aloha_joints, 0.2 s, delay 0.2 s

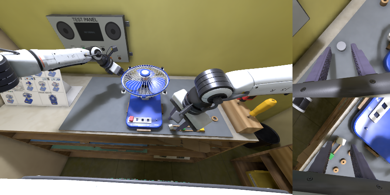R joints 103 41 -105 132 -95 74 -31, 351 -117 85, 13 8 -99, 84 52 16, 45. L joints 93 32 -112 62 -61 39 -27, 699 154 74, 43 -44 -79, -71 -70 0, 49. Torso joints 354. Camera 148 3 490, 65 3 -76, 4 -100 0
[1.631, 0.550, -1.949, 1.085, -1.063, 0.672, -0.467, 0.38, 1.797, 0.722, -1.840, 2.299, -1.660, 1.288, -0.537, 0.35, 0.354]

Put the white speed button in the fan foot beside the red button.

[1.632, 0.551, -1.950, 1.087, -1.064, 0.672, -0.467, 0.38, 1.790, 0.704, -1.840, 2.299, -1.676, 1.300, -0.417, 0.35, 0.354]
